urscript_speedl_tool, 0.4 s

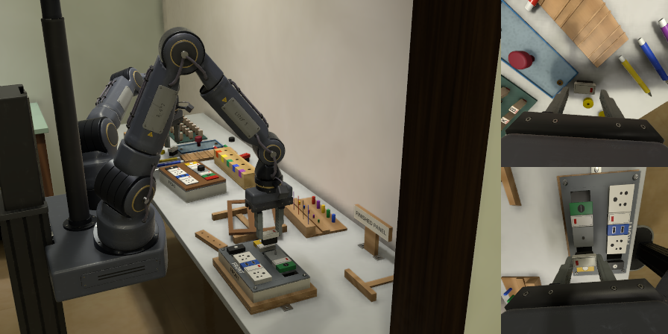R 31 705 1367, -1 100 0, -90 -1 -43, 43. L -327 763 2267, 0 100 -1, -43 -1 -90, 60. Base. Camera 1576, -1 36 93, 100 2 0

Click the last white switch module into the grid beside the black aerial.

speedl(in_tool([0.002, 0.001, 0.021, 0.01, 0.00, 0.05]), a=5) # right
rq_move(178) # right
speedl(in_tool([0.000, 0.000, 0.000, 0.00, 0.00, 0.00]), a=5) # left
rq_move(116) # left
set_base([0.000, 0.000, 0.000])
